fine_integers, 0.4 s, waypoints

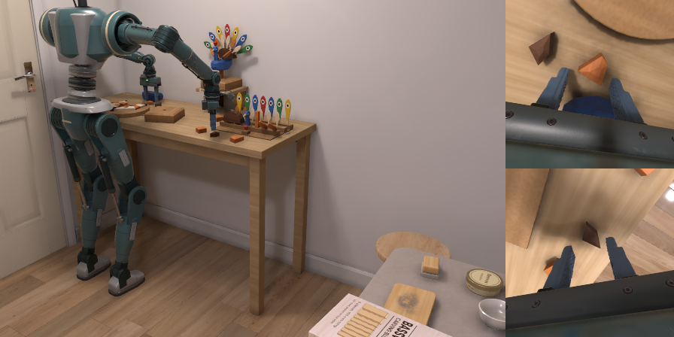R 209 -550 47, 0 0 -100, -74 -67 0, 44. L 491 100 31, -1 0 -100, -14 99 0, 56. Base. Camera -1414 -1844 643, 78 52 -36, 56 -83 0
20946,-55026,4728,-28711,12728,17,4432,49139,9960,3112,2141,-31253,27,5621,0,0,0

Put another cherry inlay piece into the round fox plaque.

20896,-55012,4684,-28711,12728,16,4432,49139,9960,2512,2186,-31241,39,3321,-1,38,-1
